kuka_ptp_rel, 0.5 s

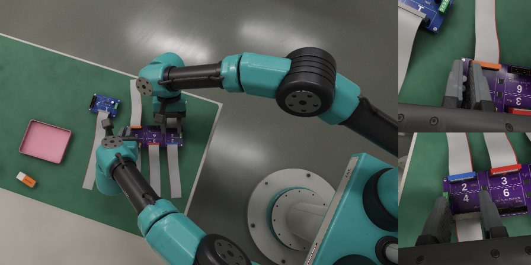R joints -9 67 57 24 76 64, 717 -22 41, -35 62 -71, 87 49 -1, 37. L joints -6 65 60 30 36 99, 833 62 32, 34 -61 -71, -88 -48 0, 9. Camera 559 91 946, 8 -15 -99, -88 -47 0

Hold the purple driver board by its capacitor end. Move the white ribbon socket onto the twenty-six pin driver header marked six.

R: PTP_REL {A1 0.36, A2 -2.11, A3 4.03, A4 1.93, A5 -4.96, A6 -5.01}
R: GRIP(0.1)
L: GRIP(0.0)
